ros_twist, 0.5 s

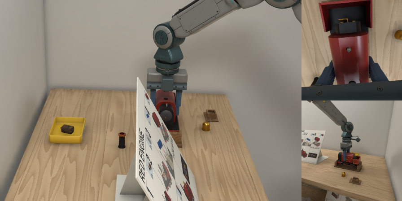R 459 -456 895, 0 0 -100, -95 33 1, 58. Camera 975 747 1499, -33 -85 -40, -94 34 5

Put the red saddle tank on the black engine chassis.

twist: {linear: {x: 0.000, y: 0.000, z: -0.004}, angular: {x: 0.00, y: -0.01, z: 0.00}}
gripper: {position: 0.073}
